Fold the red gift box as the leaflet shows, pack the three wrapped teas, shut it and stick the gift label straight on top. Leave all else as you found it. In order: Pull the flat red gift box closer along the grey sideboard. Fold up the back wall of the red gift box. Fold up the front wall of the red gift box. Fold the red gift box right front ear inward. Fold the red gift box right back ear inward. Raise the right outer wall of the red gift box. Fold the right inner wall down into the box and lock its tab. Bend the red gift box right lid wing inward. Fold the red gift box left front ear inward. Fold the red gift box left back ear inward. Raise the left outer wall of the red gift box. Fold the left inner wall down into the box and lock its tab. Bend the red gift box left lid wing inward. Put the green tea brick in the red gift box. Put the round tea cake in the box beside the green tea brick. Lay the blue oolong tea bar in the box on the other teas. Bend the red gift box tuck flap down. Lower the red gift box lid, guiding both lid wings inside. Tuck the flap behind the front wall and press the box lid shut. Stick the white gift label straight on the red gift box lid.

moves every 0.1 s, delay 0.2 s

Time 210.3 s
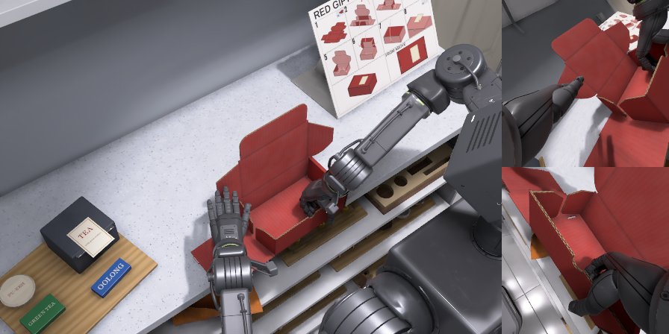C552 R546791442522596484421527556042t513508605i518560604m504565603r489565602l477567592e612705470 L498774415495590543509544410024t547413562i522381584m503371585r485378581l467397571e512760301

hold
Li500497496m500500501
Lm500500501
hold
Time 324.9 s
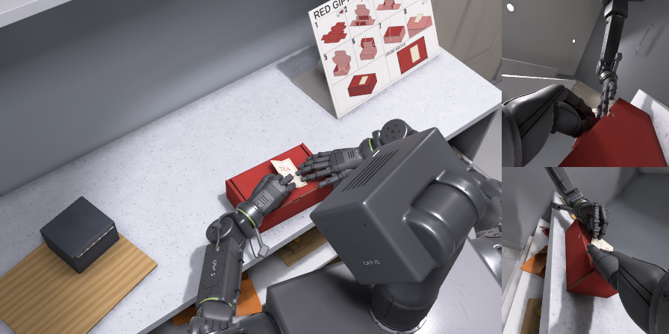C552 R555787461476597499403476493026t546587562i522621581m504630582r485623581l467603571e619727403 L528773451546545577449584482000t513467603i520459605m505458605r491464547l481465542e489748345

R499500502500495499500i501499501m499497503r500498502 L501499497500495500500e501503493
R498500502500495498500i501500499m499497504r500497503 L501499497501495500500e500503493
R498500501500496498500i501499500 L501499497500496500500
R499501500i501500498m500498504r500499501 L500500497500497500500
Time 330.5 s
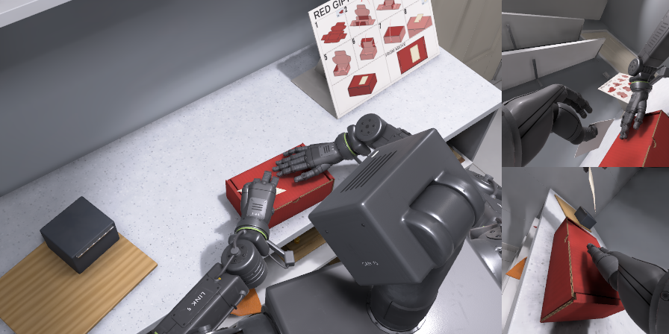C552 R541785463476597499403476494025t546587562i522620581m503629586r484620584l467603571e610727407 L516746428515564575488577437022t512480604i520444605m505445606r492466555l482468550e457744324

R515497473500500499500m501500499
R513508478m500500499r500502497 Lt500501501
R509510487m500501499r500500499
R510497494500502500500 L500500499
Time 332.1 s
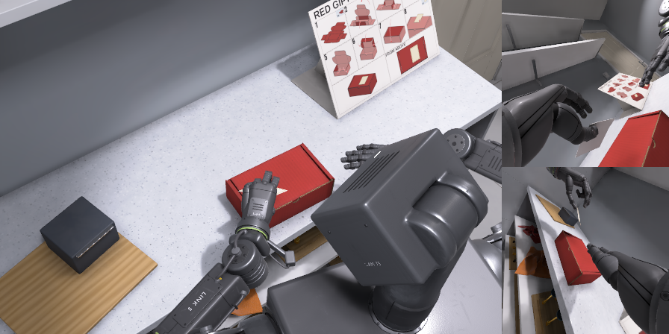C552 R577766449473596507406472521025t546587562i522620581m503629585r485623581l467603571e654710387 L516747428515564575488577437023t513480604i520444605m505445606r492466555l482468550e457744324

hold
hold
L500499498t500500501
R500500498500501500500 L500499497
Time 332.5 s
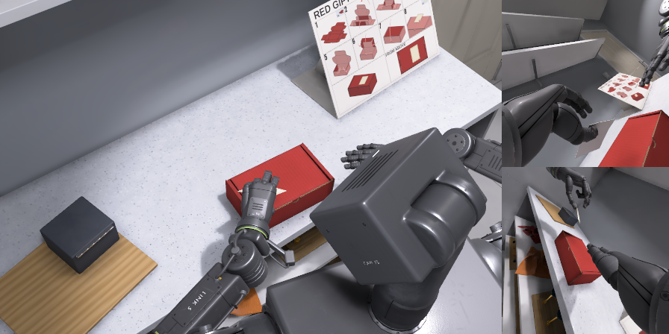C552 R577766449473596506406472521025t546587562i522620581m503629585r485623581l467603571e654710387 L516747428515564575488577437023t512480604i520444605m505445606r492466555l482468550e457744324

hold
hold
R500499499
hold
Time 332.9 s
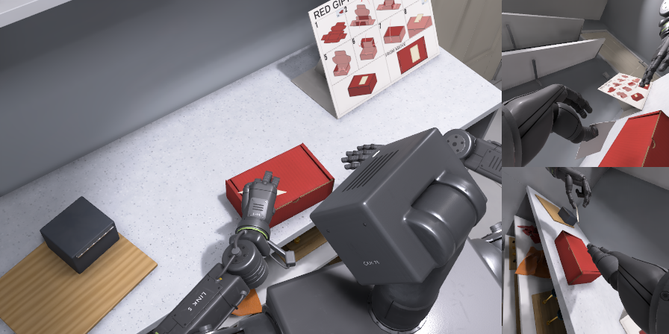C552 R577767449473596506407472522025t546587562i522620581m503629585r485623581l467603571e654710387 L516746428515564575488577437023t512480605i520444605m505445606r492466555l482468550e457744323

hold
R496502504500497499500 L507507512506508503500
R492505508500495499500 L515514525511515507500
R488508512500493499500 L522520536515522509500
R487509514500493499500 L524523540516524511500
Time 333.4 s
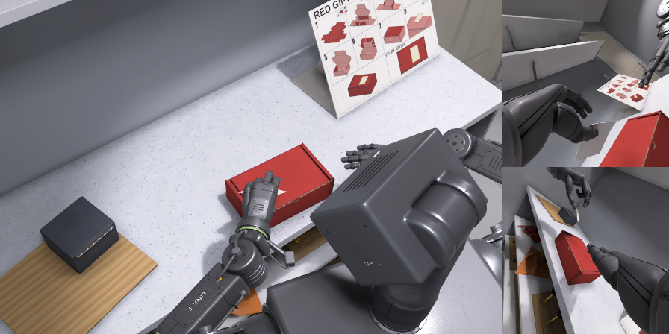C552 R576767450473596506406473520025t546587562i522620581m503629585r485623581l467603571e652712388 L518748431518561577482579442023t512480605i520444605m505445606r492466555l482468550e458745325

R487510514500492498500 L524525540516525511500
R487509513500492498500 L523527537515524511500
R487509513500492498500 L520529530513520509500
R487509513500493499500 L515529521510515506500t501500499
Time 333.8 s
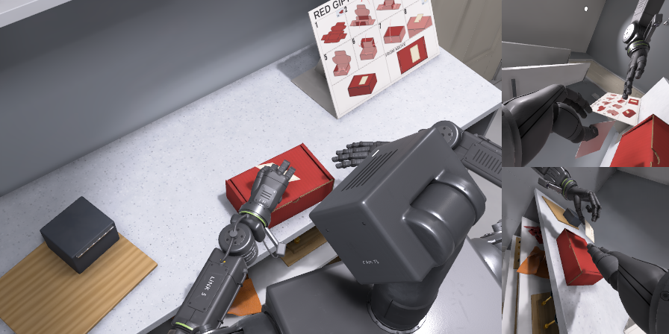C552 R572771455474597503404474512025t546587562i522620581m503629585r485623581l467603571e645717393 L526755445532550581459584465023t512480605i520444605m505445606r492466555l482468550e476751332

R486509514500493499500 L509528511506509503500
R486508513500493498500 L503525504
R486508513501493498500 L499521499t500501500
R487508513501493498500 L497517497
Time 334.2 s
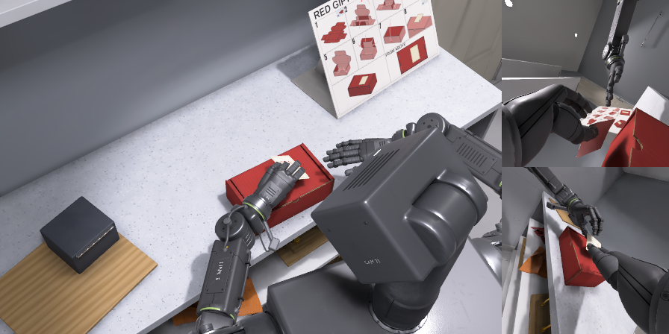C552 R568774460475597501403475504025t546587562i522620581m503629585r485623581l467603571e636721398 L530764451541544580450584479023t513480604i520444605m505445606r492466555l482468550e488750340

R487508513501493499500 L497514497500500500500
R488508513500493499500 L497512497
R491506509500495499500 L497508498
Lt499499500
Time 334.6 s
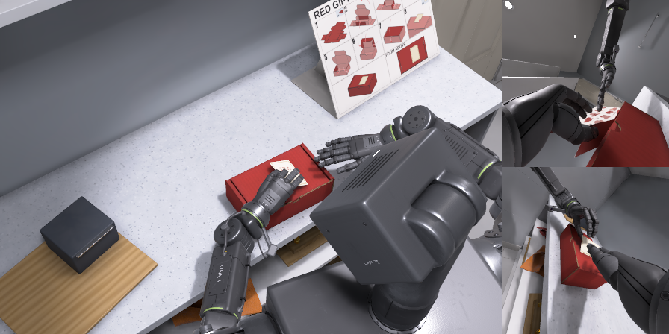C552 R564777464476597499403476496025t546587562i522620581m503629585r485623581l467603571e627723403 L529770450541544580450584479023t513481604i520444605m505445606r492466555l482468550e490750341

hold
R499499498
hold
hold
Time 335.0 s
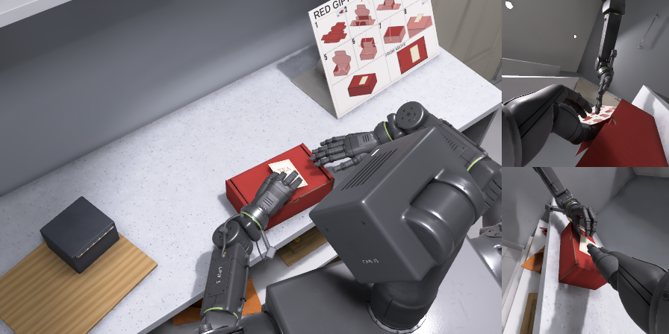C552 R563778466477597498403477494025t546587562i522620581m503629585r485623581l467603571e624723405 L529771450541544580450584479023t512480604i520444605m505445606r492466555l482468550e491750341

hold
hold
R499499499 L499499499
L499499499
Lt500500501
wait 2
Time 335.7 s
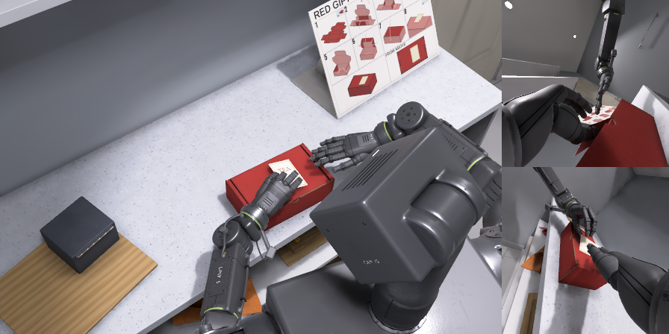C552 R562778466477597499403477494025t546587562i522620581m503629585r485623581l467603571e624723405 L529771450541544580450584479023t512480604i520444605m505445606r492466555l482468550e490750341

Lt501500500
hold
R494500496 L499500499500499500500
R485503491 L500500499500497500500
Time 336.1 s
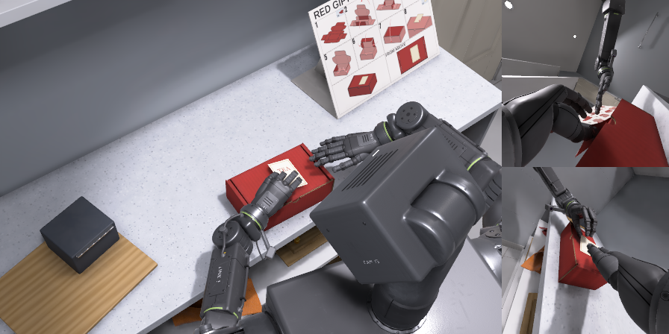C552 R562778466477597499403477494025t546587562i522620581m503629585r485623581l467603571e624723405 L529771450541544580450584479023t513480605i520444605m505445606r492466555l482468550e490750341

R476506486 Lt500501500
R471507483 L500500498500497500500
R473509484 L500499498
R478511486
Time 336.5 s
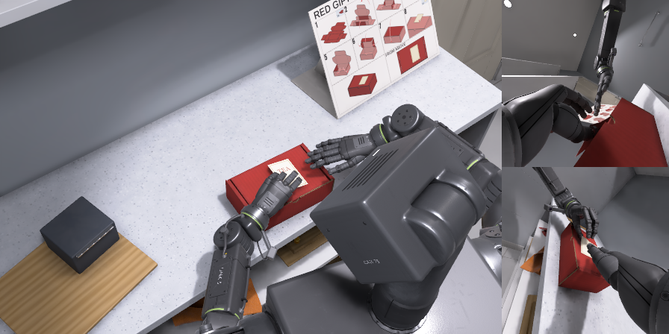C552 R558779463477597498403477494025t546587562i522620581m503629585r485623581l467603571e623725404 L529771450539545581451584477023t513480605i520444605m505445606r492466555l482468550e491751340

R485514490
R492514494
R497514497
R499513498 Lt500500499
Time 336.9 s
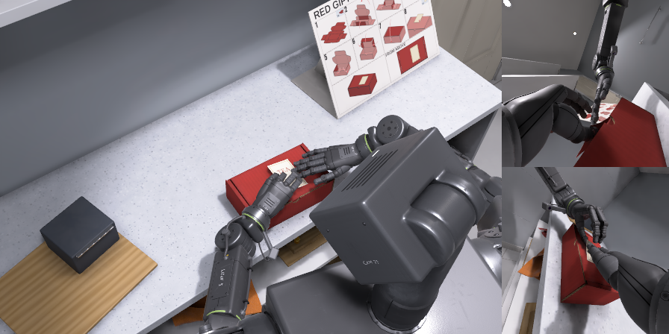C552 R551783459477597498403477494025t546587562i522620581m503629585r485623581l467603571e620727403 L529771450538545581451584477023t513481605i520444605m505445606r492466555l482468550e492751340

R500511498
Rr499500500
Rm500497504r500499501 Lt499499500
hold
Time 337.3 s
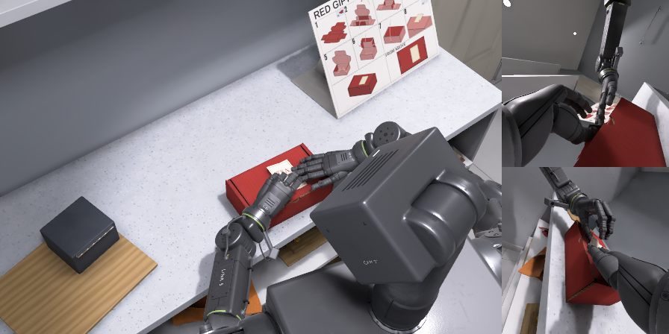C552 R551787459476597499403476494027t546587562i522622580m504632582r485624579l467603571e618729402 L529771450538545581451584477024t513482604i520444605m505445606r492466555l482468550e492751340

R499503499r500498502 Lt500498500
Rm500495506
Ri500498503r499498502 Lt500498500
Rm500494507r499497502
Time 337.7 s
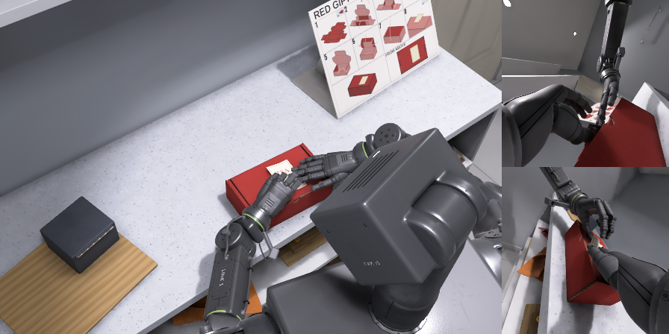C552 R550787459475597499403475494028t546587562i522622579m504632581r485624580l467603571e618729402 L529771450538545581451584477024t512481605i520444605m505445606r492466555l482468550e492751340

Ri500497504m500493508r499497502
Rm500493508r499497502
Ri500497504m500492509r499497501
Rm500492509r499497501
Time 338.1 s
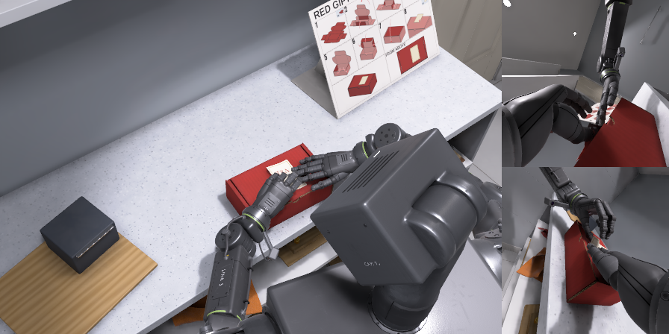C552 R550787459475597499403475494027t546587562i522622580m504631583r485623581l467603571e618729402 L529771450538545581451584477023t512481605i520444605m505445606r492466555l482468550e492751340

R500505499m500491509r499498500
Ri500495505m500491510r499499499 L498499496
Rm500490510r500498502 L497499492
Rm499490510 L496499488
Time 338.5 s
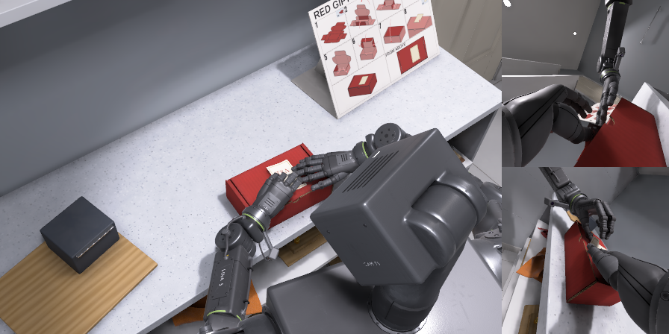C552 R550787459474597499404474494026t546587562i523621581m504631583r485622579l467603571e618729402 L529771450538545581451584477023t512481605i520444605m505445606r492466555l482468550e492751340

R500505498i500497503m499489511r500498503 L496498487t500497499
R501505498r500498503 L496498489t501497499
Rr500498504
Ri498497504m497490511r500497504
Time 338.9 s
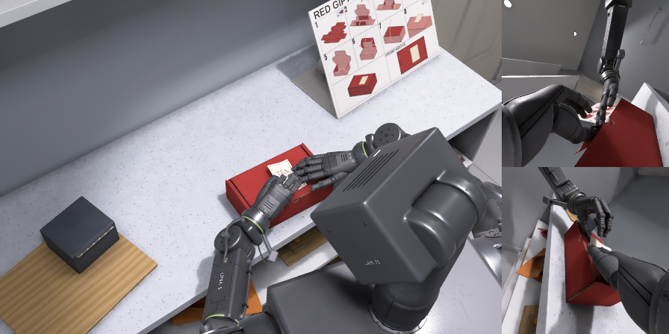C552 R550787459474597499404474493026t546587562i524621581m505631583r485622580l467603571e618729402 L528771448538544581451584477023t512481605i520444605m505445606r492466555l482468550e490752336

Lt500499500
Rm498489511r500498502 Lt500498501
Ri499496503m498488512r500497504
Lt500499500
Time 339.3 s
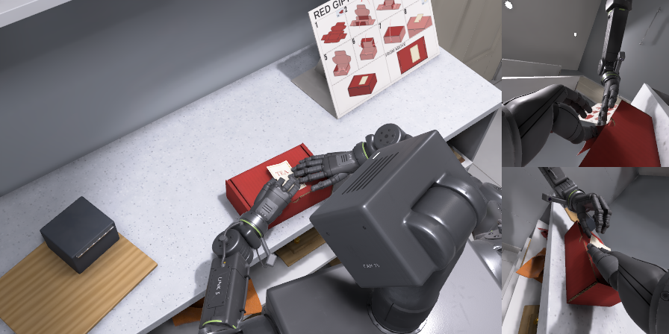C552 R550787459474597499404474493026t546587562i523621581m504631584r485622580l467603571e618729402 L528771446538544581451584477021t512478604i520444605m505445606r492466555l482468550e490752336

Ri499497503m497487513
Rr501496504 L500501500
hold
Ri499497504m497487513r501496504
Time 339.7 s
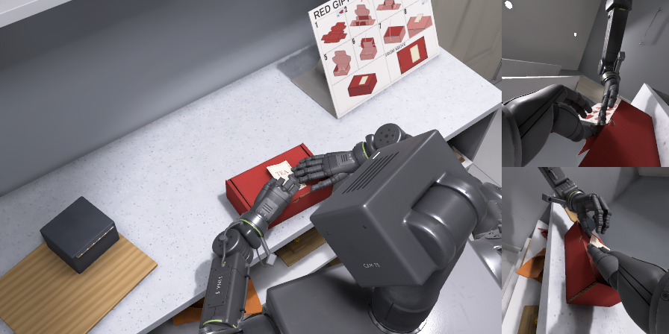C552 R550787459474597499404474493026t546587562i522620581m504630584r485622581l467603571e618729402 L528771446538544581451584477020t513477604i520444605m505445606r492466555l482468550e490752336

Ri499497503r501496505
hold
Rm497486513
Rr501497504
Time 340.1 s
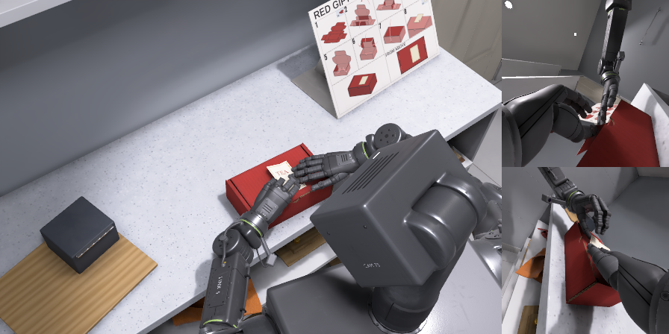C552 R550787459474596499404474493025t546587562i522620582m504630585r485622582l467603571e618729402 L528771446538544581451584477020t513477604i520444605m505445606r492466555l482468550e490752336

R501505499i499497503
R501503499m497487512
R502503500i499497503r501496504 L500500500
R502503502499499496500i500497503m497487512r501496504 L502500502500499500500
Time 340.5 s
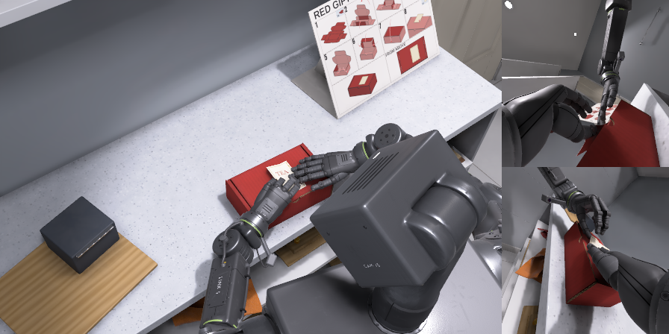C552 R550787459474596499404474493025t546587562i522619582m504629585r485622582l467603571e618729402 L528771446538544581451584477020t513477604i520444605m505445606r492466555l482468550e490752336

R503503504499498496500m497487511 L503500503
R504504505r501498502 L504500504500498500500
R504504505500499496500 L503500503500498500500
Rm496487511
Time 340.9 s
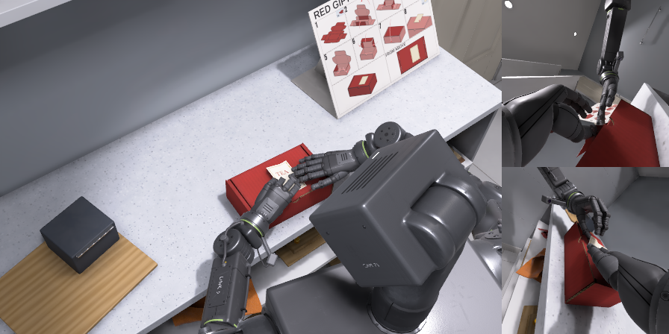C552 R550786459474597498404474492024t546587562i522618583m504628586r485621583l467603571e617728403 L528771447537544582451584476020t513477604i520444605m505445606r492466555l482468550e491752337

Ri499499502
Rr500499501
R502505501499501497500i499500501
Ri499500500
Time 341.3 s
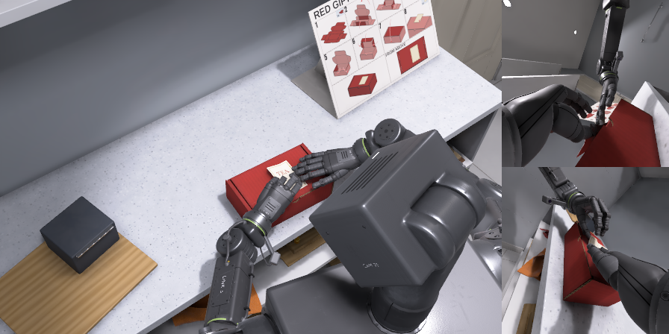C552 R551786460475597499404475490024t546587562i523619583m504628586r486621583l467603571e616728404 L529771448536544582451584476020t513477604i520444605m505445606r492466555l482468550e492752337

Rr499499501
R502504500i499500500m495487512
Ri499500500
R502505500i499500500
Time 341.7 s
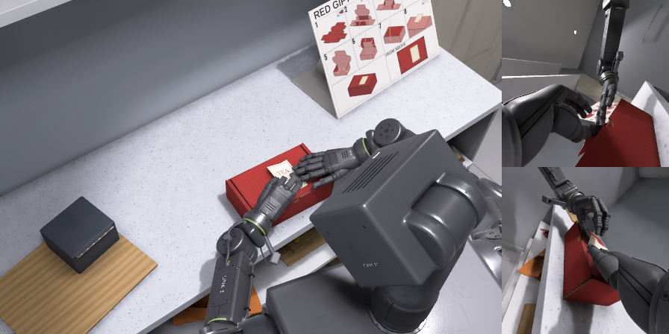C552 R551786461475597498404475490024t546587562i522620582m504628586r486621582l467603571e616728404 L529771448536544582451584476020t513477604i520444605m505445606r492466555l482468550e492752337

R502507500i500500499m496487512 L500500499
L498500494
Rr500499501 L496499489
Ri500499501 L493498484
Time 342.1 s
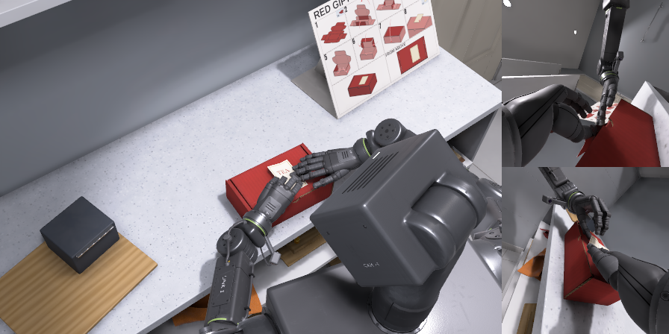C552 R551787461474597498404474490025t546587562i522620581m504630585r485622581l467603571e616728404 L529771447536544582451584476020t513477604i520444605m505445606r492466555l482468550e492752336

Ri500500501 L491495482
L489491480
Rr500498503 L488487481
Rm496485514 L490488485
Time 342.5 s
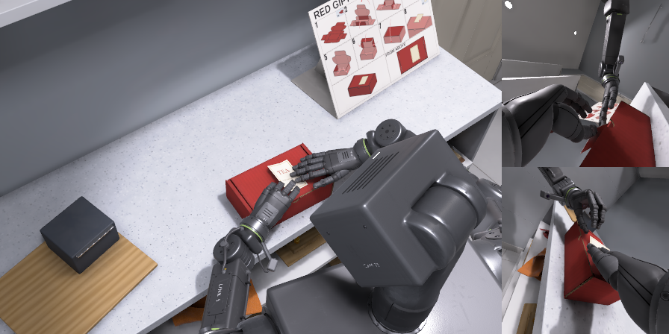C552 R551787461474597498404474490026t546587562i522621581m504630584r485622581l467603571e616728404 L526770442536545582451584475020t513477604i520444605m505445606r492466555l482468550e489754330

Ri501499501
hold
Rr500497503
hold
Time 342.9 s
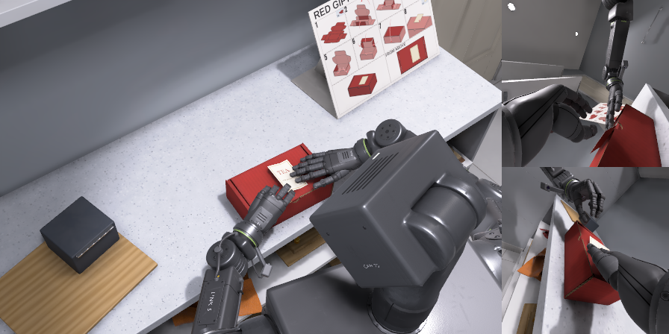C552 R551787461474597498404474490026t546587562i522621581m503630585r485622582l467603571e616728404 L524767438536545582451584475020t513477604i520444605m505445606r492466555l482468550e485754326

Rm496484514
R501505500r500498502 L499499499
R500502499 L492493489496495498500
R500499499m496484514r500498502e504494503 L482483477490488496500
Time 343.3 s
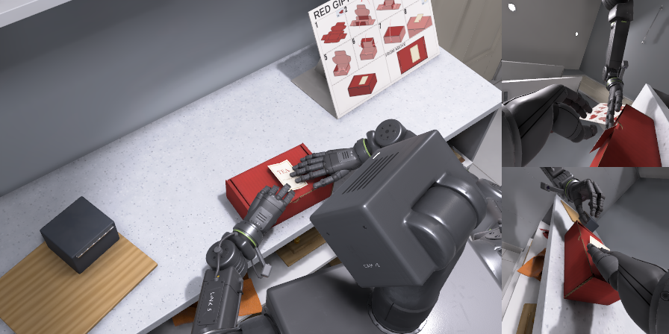C552 R551787461474597498404474490025t546587562i523621581m503629585r485622582l467603571e616728404 L524767438536544582452584476020t513477604i520444605m505445606r492466555l482468550e485754326

R499494501 L474475465486482493500
R497491505 L471469459484480492500
R492488513500502497500 L470467457484479491500e423470473
R489488521500503497500m497488510r500501499 L469468457484479490500e428465480
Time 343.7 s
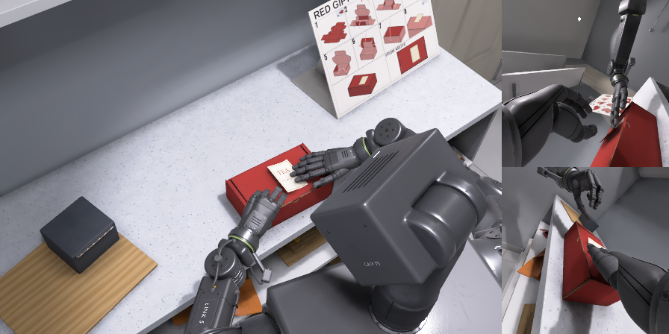C552 R551785461475597498404475490023t546587562i523620582m503625590r485620583l467603571e617727405 L517761429526554580461582458020t513477604i520444605m505445606r492466555l482468550e472752315

R490491520m497490508 L468470457483479491500e445467480
R494495513m498493505 L469472458483479491500e458471480
Rm499497502r500501499 L477478468487484494500e474480485
R499499500500501499500m499500500 L487487480492491497500e487489492
